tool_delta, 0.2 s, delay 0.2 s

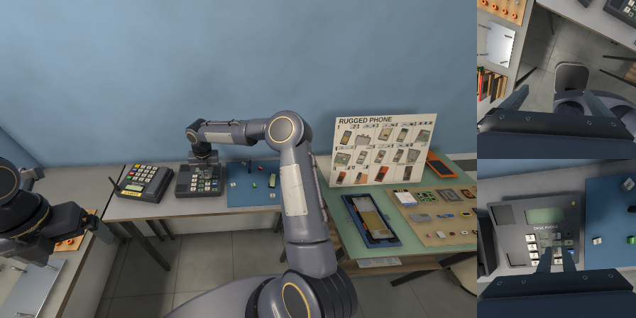R -131 625 512, 0 100 0, 100 0 5, 19. L -332 414 143, 0 100 0, 94 0 35, 110. Base. Camera 703, 0 72 69, 100 0 0

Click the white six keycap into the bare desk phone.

R500501509500500500481 L500500500 B500500500
